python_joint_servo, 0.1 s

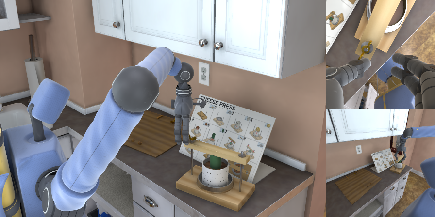R joints 162 33 -129 116 -74 54 -71, 571 -200 1147, 0 0 -100, -64 -77 0, 41, tips 0 -31 176, 15 32 178, -15 33 178. Torso joints 445. Base. Camera -94 -1353 1826, 41 83 -39, 89 -46 -3
arm.servo_j([2.826, 0.568, -2.253, 2.019, -1.285, 0.939, -1.231])
arm.gripper.move(0.041)
arm.move_thumb(0.000, -0.031, 0.176)
arm.move_index(0.015, 0.032, 0.178)
arm.move_middle(-0.015, 0.033, 0.178)
torso.move(0.445)
base.move(0.000, 0.000, 0.000)

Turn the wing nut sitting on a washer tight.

arm.servo_j([2.804, 0.536, -2.275, 1.970, -1.271, 0.936, -1.399])
arm.gripper.move(0.043)
arm.move_thumb(0.000, -0.034, 0.176)
